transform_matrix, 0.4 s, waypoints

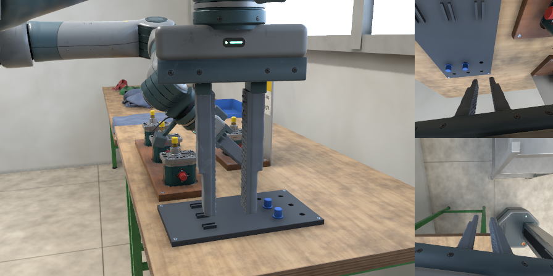R 453 -491 212, 0 1 -100, -99 17 0, 28. L 648 -64 94, 71 8 -70, -10 99 1, 28. Base. Camera 333 -836 368, 27 93 -25, 96 -28 -1
right matrix: -0.167 -0.986 0.005 0.453 -0.986 0.167 0.011 -0.491 -0.012 -0.003 -1.000 0.212; gripper: 0.028
left matrix: -0.693 -0.103 0.714 0.648 -0.067 0.995 0.078 -0.064 -0.718 0.006 -0.696 0.094; gripper: 0.028
base: 0.000 0.000 0.000

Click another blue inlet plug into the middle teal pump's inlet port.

right matrix: -0.167 -0.986 0.005 0.453 -0.986 0.167 0.011 -0.490 -0.011 -0.003 -1.000 0.212
left matrix: -0.518 0.126 0.846 0.668 0.071 0.992 -0.104 -0.109 -0.852 0.006 -0.523 0.070
